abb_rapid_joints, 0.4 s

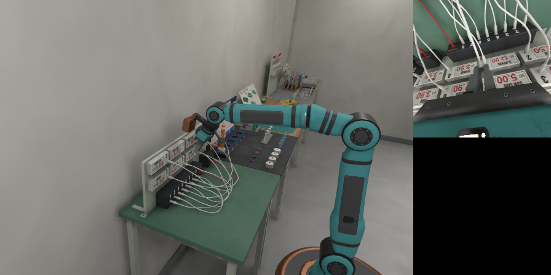R joints 10 0 97 -2 58 6, 743 -127 228, 40 -11 -91, 25 97 0, 9. Base. Camera 470 1011 795, 18 -90 -39, -97 -22 5
MoveAbsJ [9.9,0.3,96.6,-2.5,58.3,5.7], vmax, fine, tool0;
g_MoveTo 9.4;
Set_base [0.0,0.0,0.0];

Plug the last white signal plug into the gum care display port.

MoveAbsJ [10.2,3.6,93.0,-1.1,58.3,3.0], vmax, fine, tool0;
g_MoveTo 0.4;
